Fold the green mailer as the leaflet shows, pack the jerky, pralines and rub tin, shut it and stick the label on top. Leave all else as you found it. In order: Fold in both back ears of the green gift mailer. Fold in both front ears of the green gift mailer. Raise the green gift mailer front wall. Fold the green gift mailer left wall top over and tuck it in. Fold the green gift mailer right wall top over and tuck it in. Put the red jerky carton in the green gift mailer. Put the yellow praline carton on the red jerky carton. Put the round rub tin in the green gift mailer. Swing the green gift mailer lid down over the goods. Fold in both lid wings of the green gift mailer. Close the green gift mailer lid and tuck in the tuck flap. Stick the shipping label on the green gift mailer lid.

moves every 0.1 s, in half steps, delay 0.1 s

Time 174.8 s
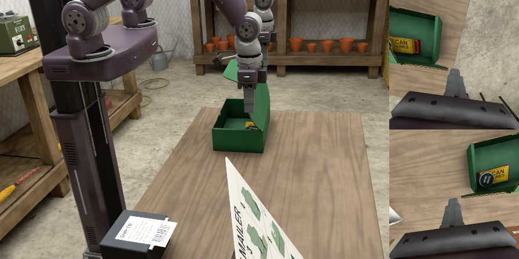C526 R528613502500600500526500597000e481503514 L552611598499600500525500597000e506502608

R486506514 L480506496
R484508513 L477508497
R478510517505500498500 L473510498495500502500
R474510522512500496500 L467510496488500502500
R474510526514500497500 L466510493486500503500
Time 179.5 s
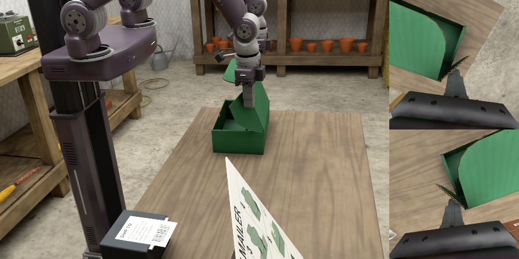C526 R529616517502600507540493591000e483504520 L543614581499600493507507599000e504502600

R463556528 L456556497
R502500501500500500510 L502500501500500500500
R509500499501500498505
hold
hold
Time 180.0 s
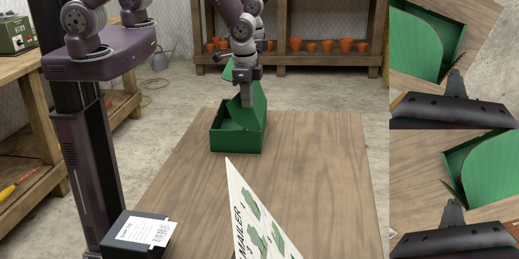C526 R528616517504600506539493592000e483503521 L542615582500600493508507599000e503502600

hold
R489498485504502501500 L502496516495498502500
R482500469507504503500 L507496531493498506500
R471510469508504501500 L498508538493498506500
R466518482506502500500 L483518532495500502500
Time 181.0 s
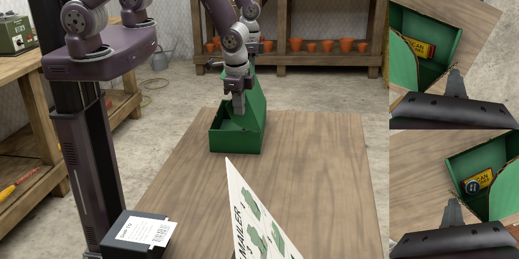C526 R521620516504599511541488590000e482503517 L538618586498599488507512599000e505502604

R500504526 L489504478
R500516517 L490516487
R494528509 L489528496
R494526504 L491528496
hold
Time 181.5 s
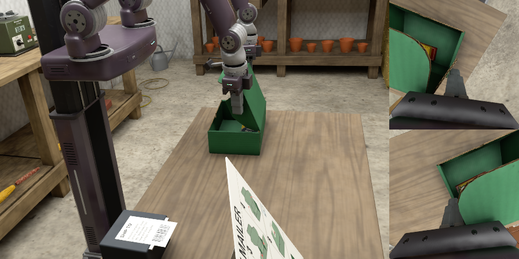C526 R521623520504599511541488590000e483505520 L536620582498599488507512599000e505503601

hold
hold
hold
R498508499499496504500 L495506491495498502500
R499508497496494505500 L494504487492498503500
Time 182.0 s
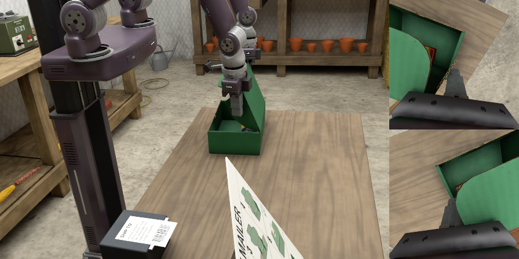C526 R521623521504599512541488590000e483506520 L535622582498599488507512599000e505505600

R497508497494496504500 L494504483492498503500
R496508494 L494504483493498501500
L496500490
L495498496
hold
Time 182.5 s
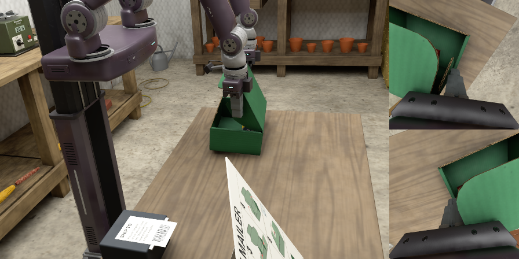C526 R520624520502600509539491592000e484506520 L534623579496598483505518598000e506505600

hold
hold
R492500499 L490498503502502501500
R481498499502500501500 L479498504504502500500
R470506501504500500500 L468504509509500499500
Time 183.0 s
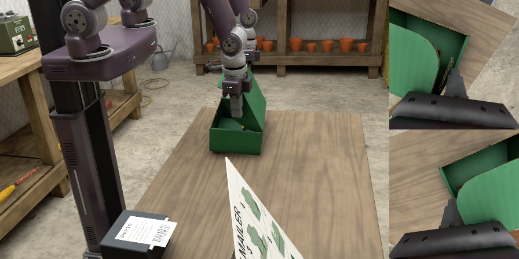C526 R520624520502600509539491592000e483506520 L533623579496598483505517598000e505505600

R462518504504500500500 L461514510509500499500
R458524507503498499500 L459520511505502498500
R460524510502496501500 L461522510503504499500
R464524509500494500500 L463522511500506500500
R468524509501490498500 L468524511500510500500
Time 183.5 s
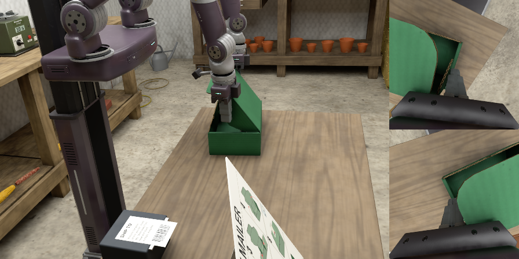C526 R511628520502599512538488592000e482506519 L524627581497599488507512599000e504505598

R471526508503486497500 L472526510496514499500
R474526507506484496500 L475526509492516499500
R483518504505490498500 L484516507
L492506503498504499500
L497500501
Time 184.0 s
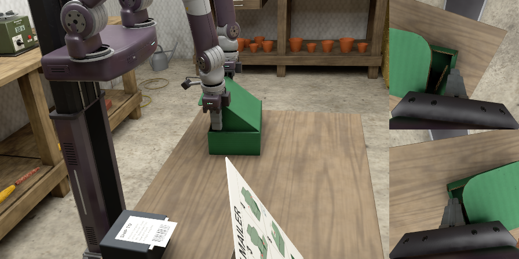C526 R504635522503599515528485595000e482510518 L518633583496599485517515597000e504509599

hold
hold
R499502493 L486510497494498500500
R498500484 L477520493487498499500
R494484483 L480522496
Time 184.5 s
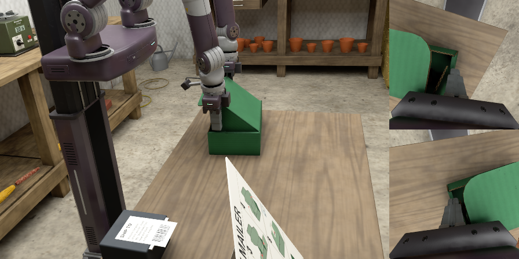C526 R504635521503599515527485595000e482511517 L517634583496599484517517597000e504510599

R493460486e492486493 L489518500496500500500e506520500
R493436491
R499418493500498500500 L495512502
R498410499498490499500
R500410506498478499500
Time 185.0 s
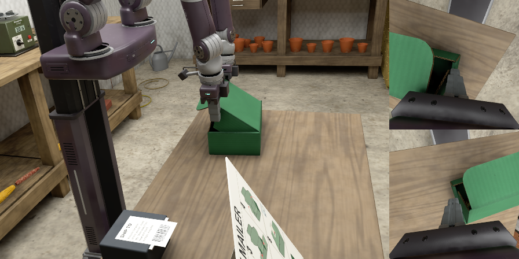C526 R504623518503599515527484595000e477501515 L515636582497598478517522596000e503513600

R504424532494444498500
R509442558491410496500
R514466579491394496500
R514488588491390496540
R515500592491390494540
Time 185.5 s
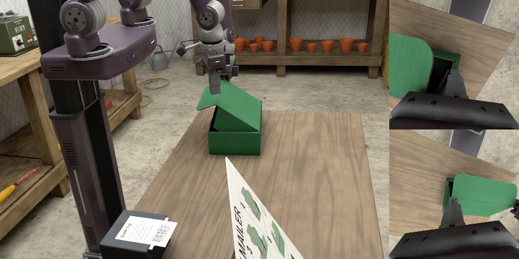C526 R505606528499599510471490595000e470488526 L515636582497598478517522596000e503513600

R513504591492392493540
R511504580493406495540
R510502566495422496540
R508502551497440497518
R505500536497458497500
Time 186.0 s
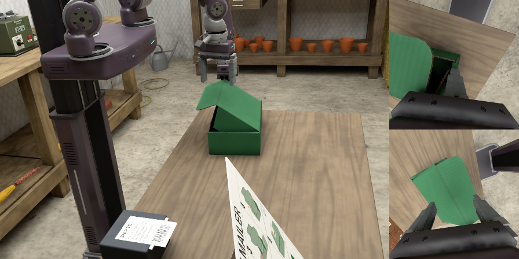C526 R508607550498600501407498537087e471490542 L515636582496598478517522596000e503513600

R501500518499478497500
hold
hold
hold
hold
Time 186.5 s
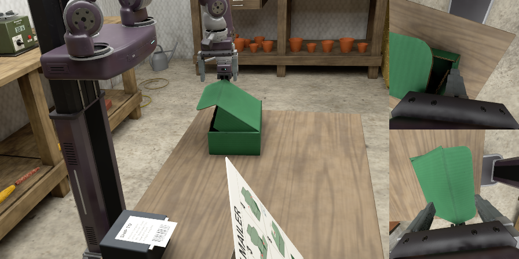C526 R509607554500600500402500517094e471491545 L515636582496597478517522596000e503513600

hold
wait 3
R505524519 L495516502
R509548538 L495520502
R506558533
R503554514500498500500
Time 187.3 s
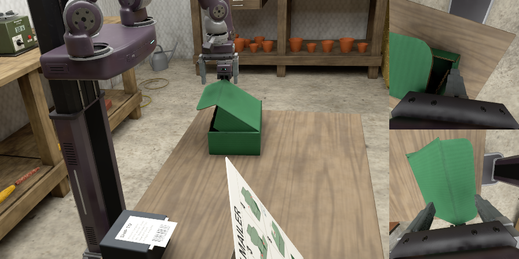C526 R510612558500600500402500518094e474495548 L515636582497597478517522596000e503513601

R506548502
R512540496
R521532496
R526528495501500498496
R532524496
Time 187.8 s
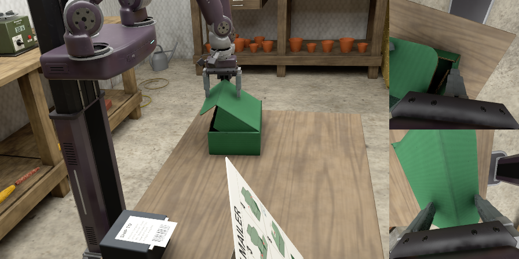C526 R512624559499600500401499517094e480505550 L515636582496597478517523596000e503513601

R535522494500502500488
R528516494
R517510496
R507506499
R500508500
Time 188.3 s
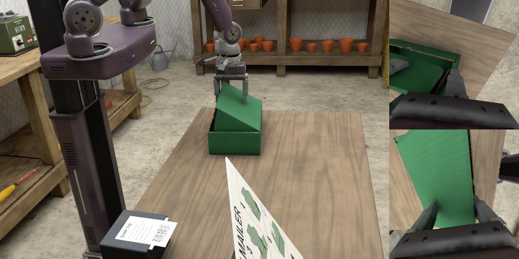C526 R519629558498600500402498518081e484511549 L515636582496597478517523596000e503513601

R496510500
R493514501
R488518502
R486522503
R483524504
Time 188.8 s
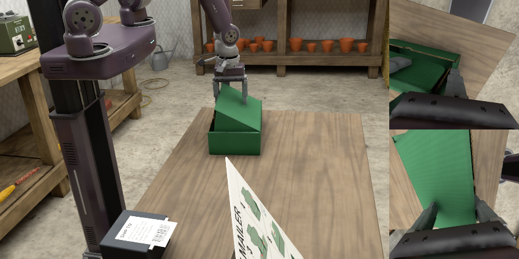C526 R518630558501600500402501518083e484511549 L515636582497597478517523596000e503513601

R481526505500498504507
R477530504
R479528504501500507500 L495520502
R483522504
R488520502
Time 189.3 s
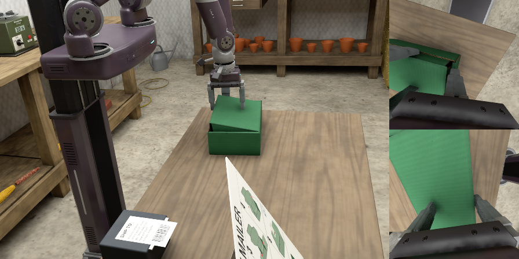C526 R515635559502600500402502517091e484514551 L515636582496597478517523596000e503513601

R494518500
R496516500
R496512500
hold
R494508500
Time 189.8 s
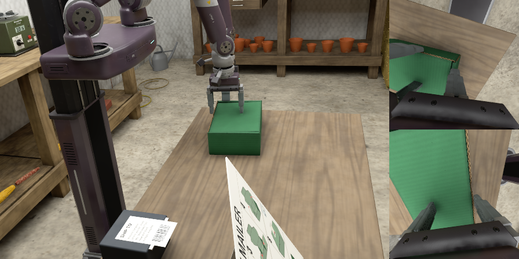C526 R514638559502600500402502517091e485517551 L515636582497597478517523596000e503513601

hold
hold
R494510500
R494516500
R494520500
R494520500
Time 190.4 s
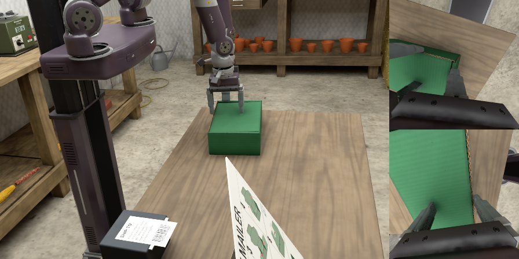C526 R514638559503600500402503517090e485517551 L515636582497597478517523596000e503513601

R494522500
hold
R494522500
hold
hold
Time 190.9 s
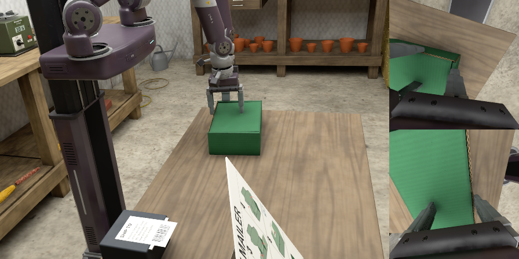C526 R514639559505600499402505517090e485517551 L515636582497597478517522596000e503513601

hold
Re511520500 Le487520499
hold
hold
L496520500
hold
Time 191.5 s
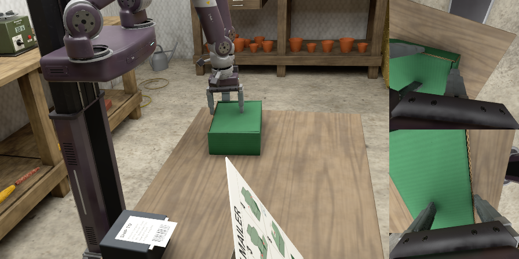C526 R514639559505600499402505517090e485517552 L515636582497597478517522596000e501514601

hold
hold
R492498499502500512500 L494498504520500497500e478492474
R491474496504500512500 L495476507538500491500e460470454
R509442493505500509460 L503442503533500487536
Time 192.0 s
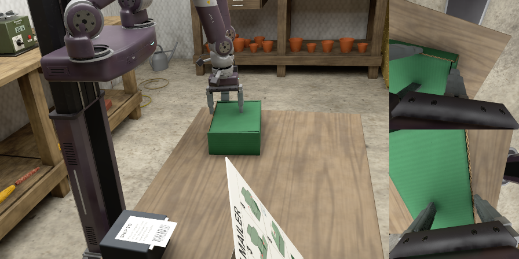C526 R514638559502600500401502517091e485516551 L515636583497599486517514598000e500513600

R536410495503500503460 L507406503520500489500
R548406476501504498460 L507392505509500495500
R543422442500512494473 L509390510
R538444410503522482500 L511392511501500503500
R541458392504532463500 L510392508
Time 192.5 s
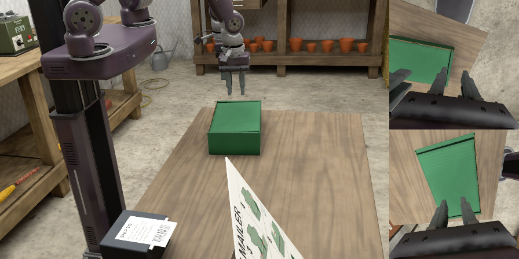C526 R524618551504600502403503523031e482504544 L517612585503600498517501599036e490494598

R534468395504532458500 L507404505503500503500
R520474413502524464500 L504424506
R514478428497518469500 L503440508
R512482432497516471500 L506446507
R508482426496516473500 L504448506501500503500
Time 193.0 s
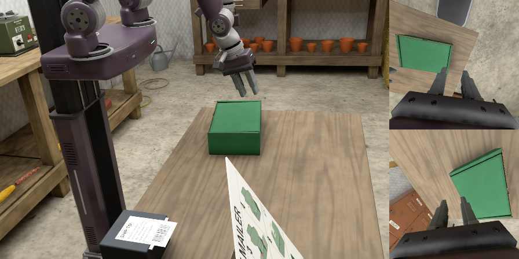C526 R532610528535594500416532544031e476496530 L518591586501600499517501599036e479480605

R501482416493514469500 L502450505
R495480410491514468500 L501454503
R492480402484518470500 L501458503
R487476381472530474500 L503460503
R480470367458542481500e525472482 L505468504
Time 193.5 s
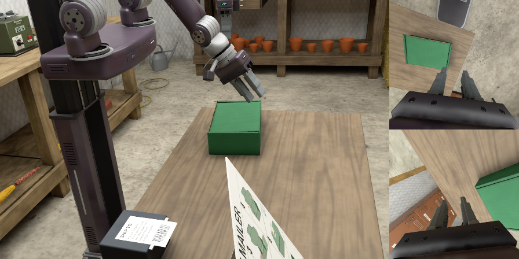C526 R533604504558580485435557551031e454507524 L519578587500600499517501599036e473475609

R464468365447556492500
R443468367441572502500
R425468380440582510500
R418466387439592512500 L497498501
R416464397442598509500
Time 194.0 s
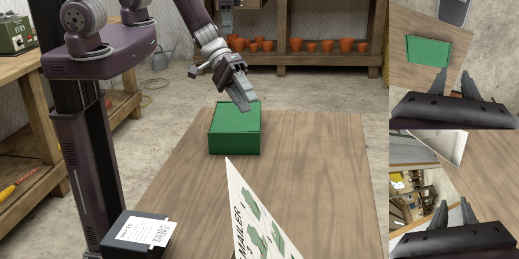C526 R522595470533556424466582546031e465503522 L520576587500600500517500599036e472474609

R413464411446602506500
R406466428447602503500
R405466436449604499500
R413464437448604494500
R423466439455588493500
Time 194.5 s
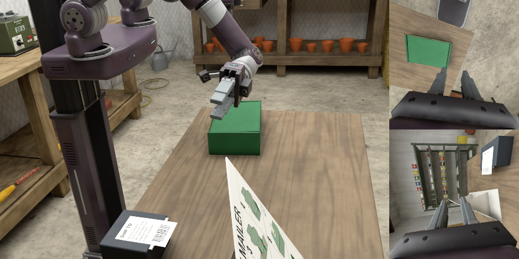C526 R500586448451516415497598520031e482524514 L520576588500600500517500599036e472474610

R426468442472550495500
R437468442487518499500
R457468442
R476474443497500501500
R487480452
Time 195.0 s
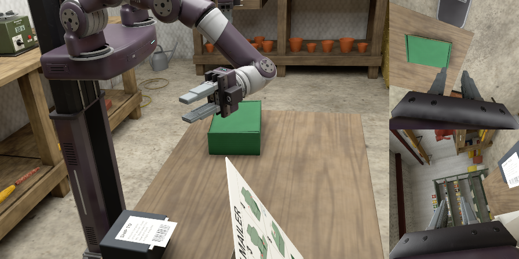C526 R486578431426506433504600504031e481533498 L520575587500600500517500599036e471474610

R494488467
R495494485
hold
hold
R499498504
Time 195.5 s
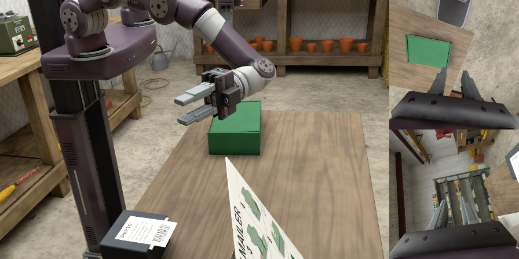C526 R485576425426505433504600503031e480533493 L520576587500600500517500599036e472474610

hold
hold
R499500504 L499500502
L500500504
R499498504
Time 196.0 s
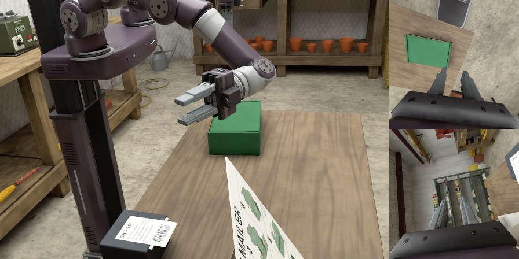C526 R485576425426505433504600503031e480533494 L520576587500600500517500599036e472474609

hold
hold
hold
R499502504 L497504501
R499514504e502518501 L497514501e503518499
R499526504e500534500 L497528503e503532499
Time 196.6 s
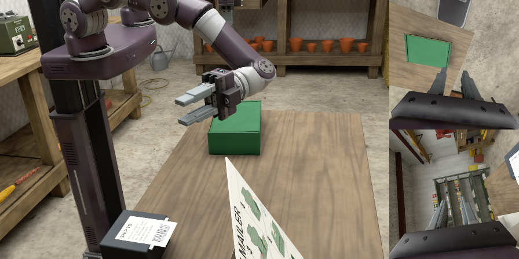C526 R485577425426505433504600503031e480533494 L520576587500600500517500599036e472474609

R497540501e500544500 L499540504e503542499
R497546501e503550499 L499548502e508546497
R497548501e503552499 L499548502e506548496
R499544502e503550499 L497546501e505546498
R499538504e502544501 L497540501e503544499
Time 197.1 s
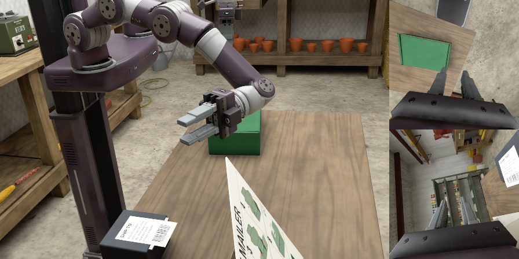C526 R485589425426505433503600503031e480544494 L520588587500600500517500599036e473484609

R497538503e502542501 L497540501e503544499
R497540503e501544498 L499540504e502544501
R499540502e503546499 L499540504e503544499
R499540502e502546501 L499540502e503544499
R499538502e500544500 L499540502e503544499
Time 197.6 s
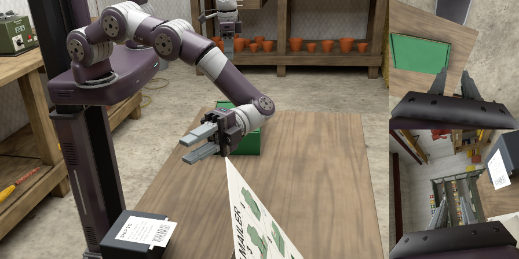C526 R485600425426505433504600503031e480555494 L520599588500600500517500599036e473495609

R497540501e500544500 L497542501e503544499
R497538501e500544500 L497540501e503544499
R497538503e500544500 L497540501e503544499
R499538504e502542501 L499538502e502542501
R499534504e502540501 L499534504e500542500
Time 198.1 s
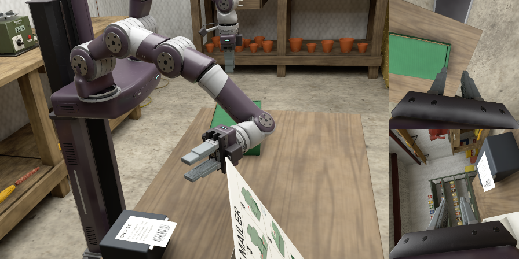C526 R485611425426505433504600503031e480566494 L520610587500600500517500599036e473506609

R499524502e500532500 L499524504e495536502
hold
hold
hold
hold
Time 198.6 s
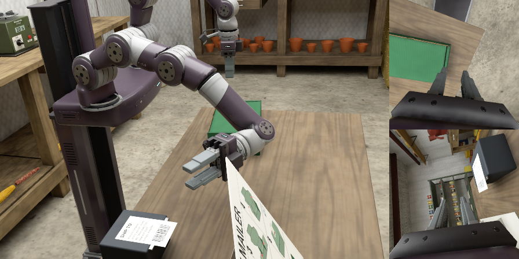C526 R485615425426505433504600503031e480572494 L520614588500600500517500599036e472513610

hold
R496528499499502502500
R494558493497502503500 L497500501
R494574489496502505500
R494572489497502503500
